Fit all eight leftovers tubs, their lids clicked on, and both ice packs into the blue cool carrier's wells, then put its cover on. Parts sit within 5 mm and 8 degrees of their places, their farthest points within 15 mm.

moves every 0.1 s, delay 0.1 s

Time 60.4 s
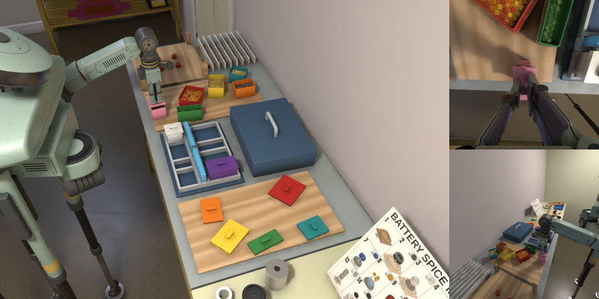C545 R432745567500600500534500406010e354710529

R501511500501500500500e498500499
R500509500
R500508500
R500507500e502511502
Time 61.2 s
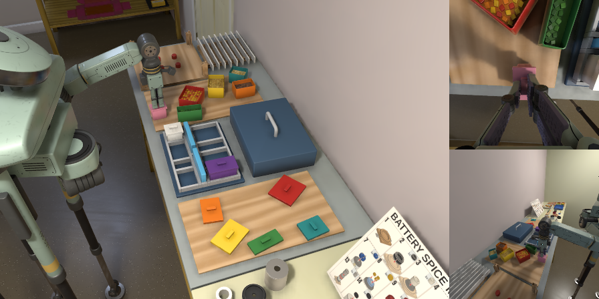C545 R432750567500600501534501406010e353714529

R501520501
hold
hold
R500513500e496500498
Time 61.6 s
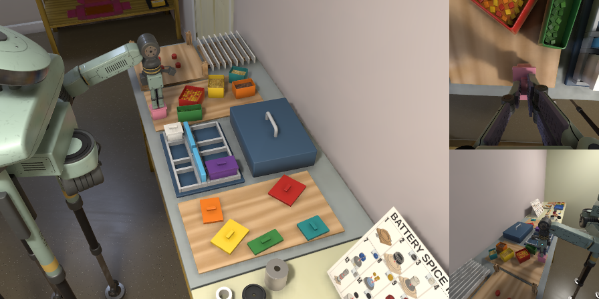C545 R432750567500600501534501406010e354715530

R501505500e497492498
R502491497e497482497
R503476493e501471497
R506461485500501500500e501463495
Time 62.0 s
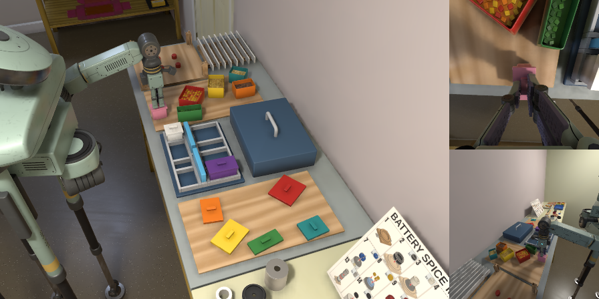C545 R433746566500600501534501406010e353708529

R509458475e503462494
R515463464500501500500e504463493
R518472457500502500500e504464491
R520481452499502500500e506473494
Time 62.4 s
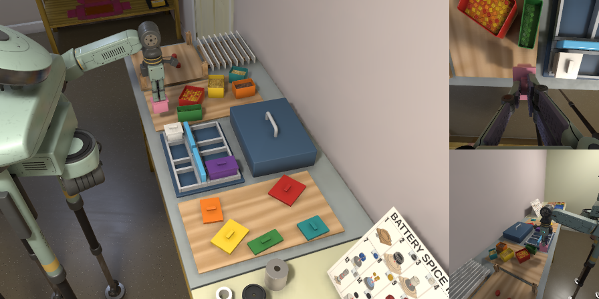C545 R438732553500600502532502405010e355693526

R521488449e508481497
R522495447499501500500e510487500
R523499446499502500500
R522502447e518497507
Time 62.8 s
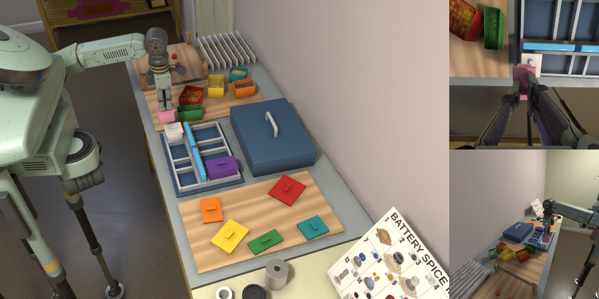C545 R447728531500600501530502405010e359686525

R523504447499502499500e521500509
R522505449
R521505450499502500500e529498509
R518505455e531506512
